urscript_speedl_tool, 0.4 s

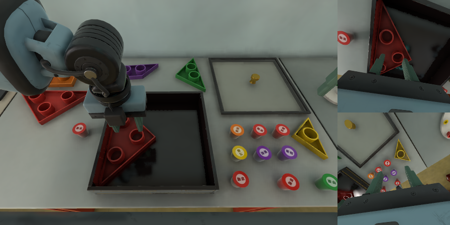R 350 241 213, 0 100 0, 90 -1 -43, 60. L -102 350 203, 1 100 0, 100 -1 4, 48. Base. Head 0 55. Camera 418, 0 82 58, 100 0 0

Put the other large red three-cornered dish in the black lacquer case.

speedl(in_tool([0.000, 0.000, 0.000, 0.00, 0.00, 0.00]), a=5) # right
rq_move(117) # right
speedl(in_tool([0.080, -0.200, -0.043, 0.01, 0.01, -0.54]), a=5) # left
rq_move(127) # left
set_base([0.000, 0.000, 0.000])
set_head([0.00, 0.00])
